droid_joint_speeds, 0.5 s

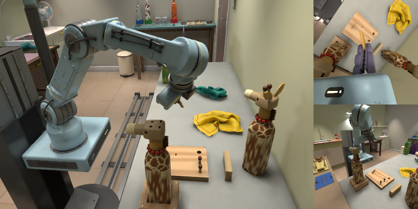R joints 27 35 4 66 -22 127 -33, 563 -142 339, -16 53 -83, 60 72 34, 3. Torso joints 437. Camera 603 -761 666, -14 86 -49, 99 13 -6

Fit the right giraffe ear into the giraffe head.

[0.12, -0.03, -0.17, 0.01, 0.42, -0.02, 0.40, 1.00, 0.000]
